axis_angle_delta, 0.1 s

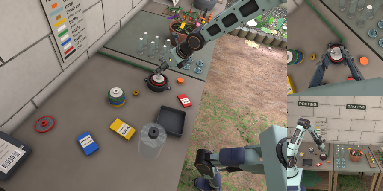R 527 -324 112, 40 -26 -88, -54 -84 0, 40. Base. Camera 468 301 666, 13 -62 -78, -95 -30 8

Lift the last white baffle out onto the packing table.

position: 0.0 0.0 -2.1; rotation: 0.17 0.98 0.04 0.1
base: 0.0 0.0 0.0
